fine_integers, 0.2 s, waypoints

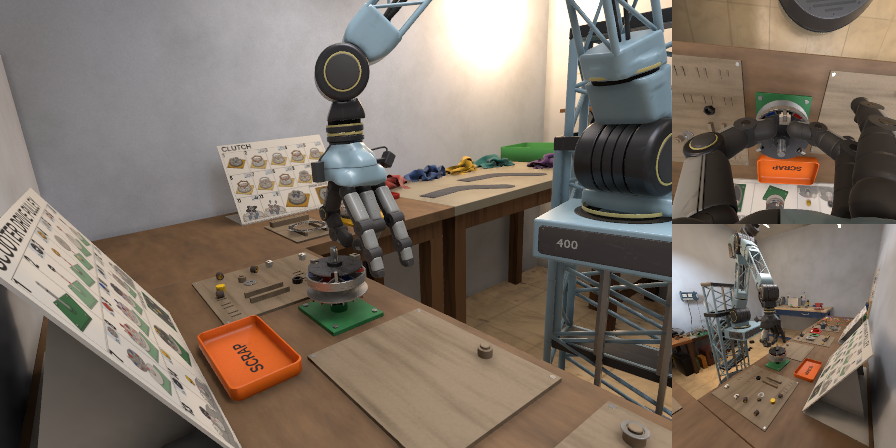R 502 -284 106, 0 0 -100, 14 99 0, 11, tips 0 -21 158, 30 95 176, 0 14 160, -30 96 176. Base. Camera 950 187 321, -64 -73 -26, -73 67 -9
50245,-28380,10556,2224,31294,9,1107,0,-2051,15792,3034,9527,17632,0,1386,16028,-3034,9631,17596,0,0,0

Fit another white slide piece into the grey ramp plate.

49689,-31942,13556,2060,31345,-19,2684,0,-2761,15792,3034,11869,16186,0,2365,16026,-3034,11827,16248,-25,0,7
